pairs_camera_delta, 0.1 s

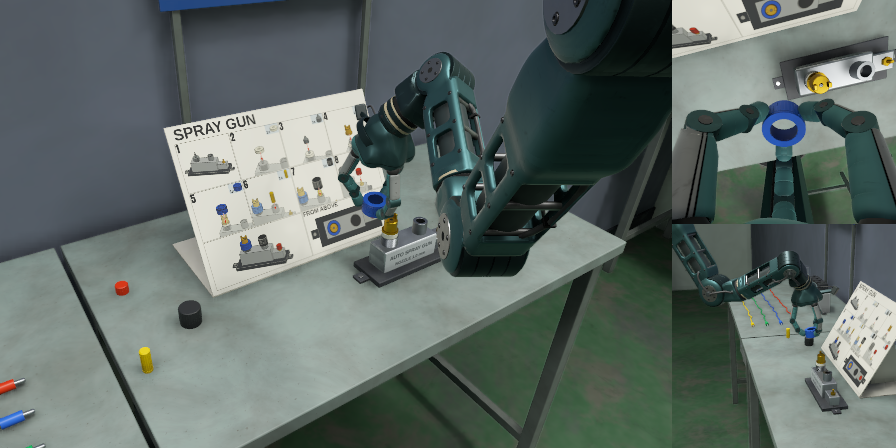R 65 -39 947, -8 74 66, 99 15 -6, 36, tips 0 -25 152, 22 12 152, -24 14 152. Base. Camera 1498, 4 -84 -54

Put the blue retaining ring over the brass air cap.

position x=+24 y=-15 z=+26 rotation rx=-6.6 ry=+0.3 rz=-1.9 grip=-15 thumb thumb_x=+0 thumb_y=+10 thumb_z=-4 index index_x=-13 index_y=-7 index_z=-6 middle middle_x=+13 middle_y=-7 middle_z=-5 | base forward=+0 left=+0 turn_left=+0.0
